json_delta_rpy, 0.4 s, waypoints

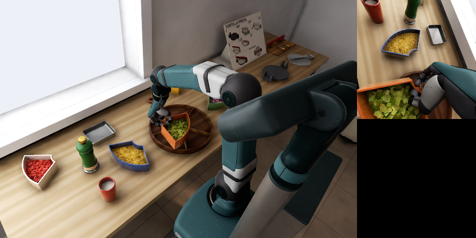R 423 -49 924, -53 -28 -80, 71 38 -60, 2, tips 18 33 107, 19 56 107, 6 45 63. Camera -64 457 1645, 46 -55 -69, -72 -69 7

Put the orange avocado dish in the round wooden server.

{"arm": {"position": {"x": -1.4, "y": -119.8, "z": -20.2}, "rotation": {"roll": 0.2, "pitch": 0.3, "yaw": 28.6}, "grip": 0.00, "thumb": {"thumb_x": 0.9, "thumb_y": 8.7, "thumb_z": -5.8}, "index": {"index_x": 0.7, "index_y": -5.1, "index_z": -1.4}, "middle": {"middle_x": 0.0, "middle_y": -0.5, "middle_z": 0.7}}}
